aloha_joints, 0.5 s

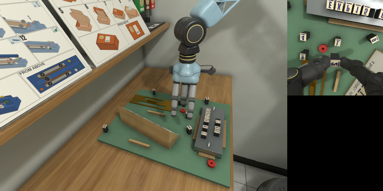R joints 23 54 40 94 -44 49 -60, 778 38 113, -1 -1 -100, -9 100 -1, 13, tips 0 -19 176, 30 97 175, 0 17 178, -30 96 176. Torso joints 626. Camera 696 589 511, 37 -74 -56, -91 -40 -8
[0.409, 0.948, 0.695, 1.633, -0.768, 0.863, -1.054, 0.09, 0.000, -0.019, 0.176, 0.030, 0.097, 0.175, 0.000, 0.017, 0.178, -0.030, 0.096, 0.176, 0.626]

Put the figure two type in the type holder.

[0.468, 0.994, 0.916, 1.796, -0.970, 0.931, -1.839, 0.00, 0.000, -0.012, 0.173, 0.030, 0.095, 0.176, 0.000, 0.005, 0.173, -0.030, 0.095, 0.176, 0.626]
